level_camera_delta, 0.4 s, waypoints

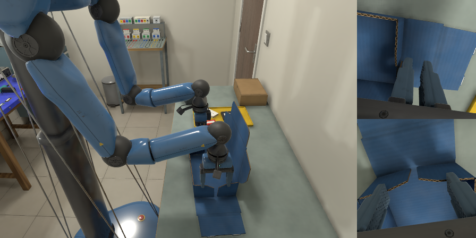R 112 661 577, 0 100 0, -100 0 -3, 83. L 75 644 852, 0 100 -2, -2 2 100, 14. Base. Camera 745, -2 55 83, 100 3 0

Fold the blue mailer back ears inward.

R498512500500500503501 L525508597501500500500 B499500500
